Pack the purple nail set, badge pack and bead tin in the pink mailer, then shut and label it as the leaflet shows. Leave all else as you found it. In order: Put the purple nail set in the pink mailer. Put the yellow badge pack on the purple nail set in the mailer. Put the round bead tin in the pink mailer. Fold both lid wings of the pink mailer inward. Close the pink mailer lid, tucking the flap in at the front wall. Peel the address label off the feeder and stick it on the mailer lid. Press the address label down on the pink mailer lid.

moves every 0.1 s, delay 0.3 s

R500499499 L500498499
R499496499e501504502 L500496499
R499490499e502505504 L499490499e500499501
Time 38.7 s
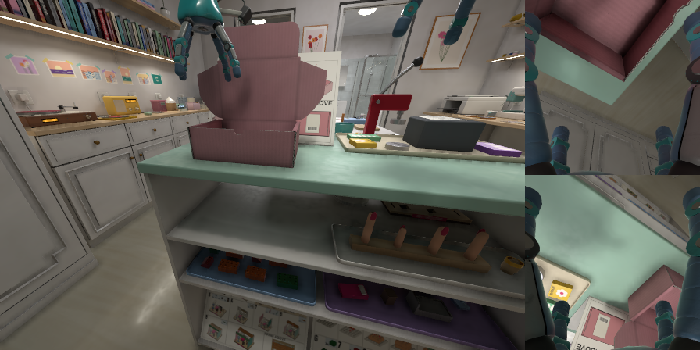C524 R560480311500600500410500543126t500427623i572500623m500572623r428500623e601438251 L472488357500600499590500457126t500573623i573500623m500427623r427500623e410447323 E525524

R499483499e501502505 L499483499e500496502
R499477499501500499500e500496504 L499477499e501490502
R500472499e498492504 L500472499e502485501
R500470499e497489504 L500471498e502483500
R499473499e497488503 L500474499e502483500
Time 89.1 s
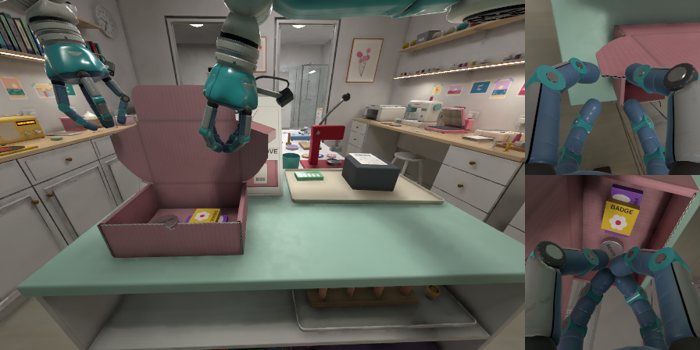C524 R485519329475596509446494416017t500483620i511500618m500513619r489500618e568466314 L421510344520598501567486573033t500523623i523500623m500477623r477500623e398467273 E486524

R521488526495506499500e508494498
R509495534493508498500
R501500537491510497500
R498502524494507498500
hold
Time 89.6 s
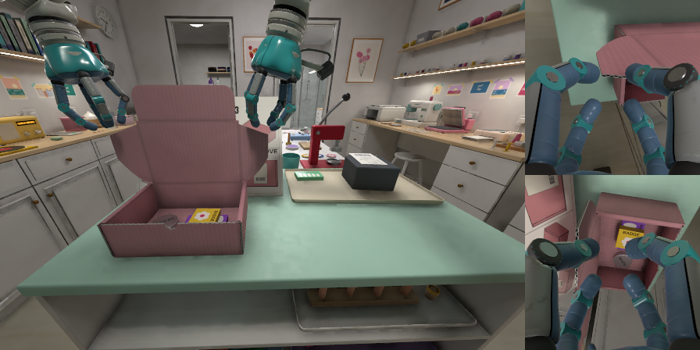C524 R502510343477597504438488422033t500477623i523500623m500523623r477500623e582461312 L421510344520598501567485573033t500523623i523500623m500477623r477500623e398467273 E486524

hold
R501498499
R500500500 L500500499
R499508499 L503509500
R499517498499500500500 L505517500499500500500
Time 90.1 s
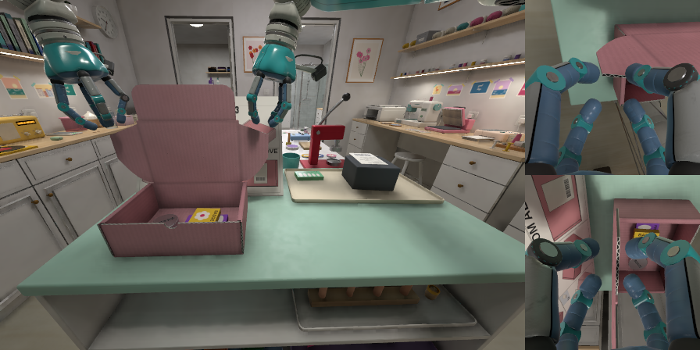C524 R502511349479598499434485427033t500477623i523500623m500523623r477500623e577462313 L421510344520598501567485573033t500523623i523500623m500477623r477500623e398467273 E486524

R497521498 L506521500
R496519499 L505520500
R497511499 L503512498
L502503498
hold
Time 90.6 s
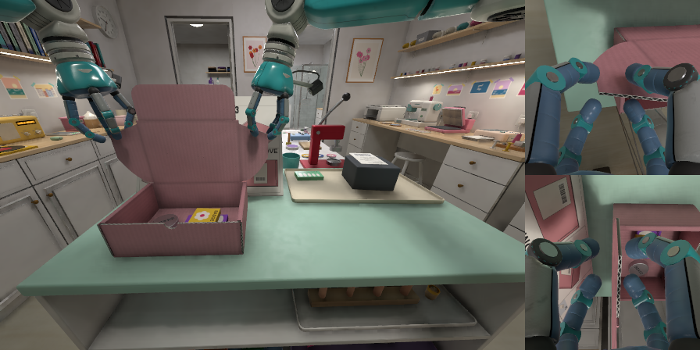C524 R501518348479598498434485427033t500477623i523500623m500523623r477500623e576466313 L423518344520598500567486573033t500523623i523500623m500477623r477500623e399470273 E486524

hold
Rt500504500i496500500m500496500r503500500 Lt500497501i495500500m500505500r505500500
Rt500505500m500495500r504500500 Lt500496501i494500500m500506500r506500500
Rt500505500i496500500r504500500 L500498499t500495500
Rt500505500i495500500m500495500r504500500 Lt500494500i494500500m500506500r506500500
Rt500505500m500495500r504500500 Lt500494500i494500500m500506500r506500500
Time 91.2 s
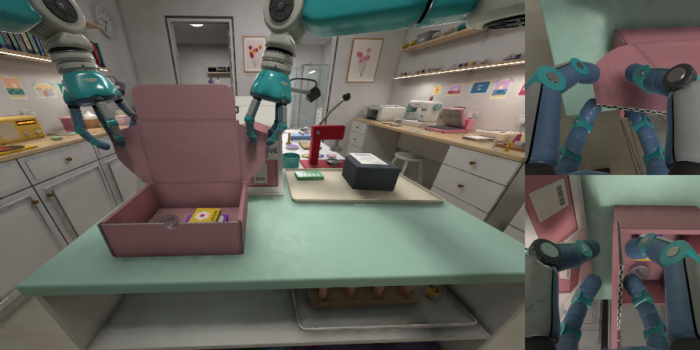C524 R501520349479598499434485427030t500478623i522500623m500522623r478500623e575468314 L424520344520598500567486573031t500522623i522500624m500478624r478500624e399472273 E486524

Rt500505500i495500500m500495500r504500500 Lt500495500i494500500m500506500r506500500
Rt500505500i495500500m500494500r505500500 Lt500494499i494500499m500506499r506500499
Rt500505500i495500500m500494500r505500500 Lt500494499i493500499m500506499r506500499
Rt500505500i495500500m500494500r505500500 Lt500495500m500506500r506500500
Rt500505500i495500500r505500500 Lt500496500i495500500m500505500r505500500
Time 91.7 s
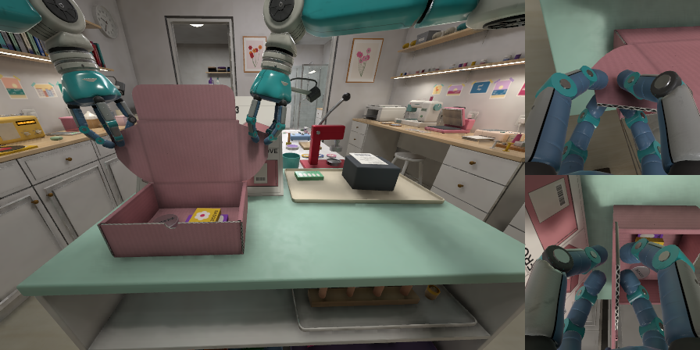C524 R501520349479598499434485427016t500486623i516500623m500516624r483500623e575468314 L424520344520598500567486573014t500514624i514500624m500487624r487500624e399472273 E486524

Rt500505500i495500500m500500499r505500500 Lt500498499i496500498m500504498r504500498
Rt500500499i494500500r505500500 Lt500493496i488500493m500511493r511500493
Rt500500499i499500499r505500500 Lt500488492i482500488m500517488r517500488
Rr506500500 Lt500487492i481500487m500519487r518500487
Rt500505498i493500496m500495498r505500497 Lr517500488
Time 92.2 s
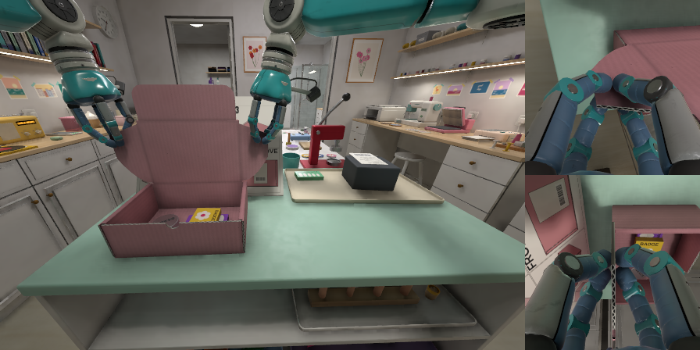C524 R501520349479598499434485427007t500492624i511500624m500512624r490500623e575468314 L424520344520598500567486573006t500510624i510500624m500491624r491500624e399472273 E486524

Rt500510495i485500492m500487493r511500492 Lt500489493m500517489r517500489
Rt500514492i478500487m500481488r518500486 Li483500489
Rt500514492i478500487m500481489r519500487
R501498498500501500500m500483490 L500498499500499500500
R501499495500506500500i480500488 L501499497500496500500
R502499492499511500500 L502499494499492500500
R501499490497515500500 L502498492498488499500
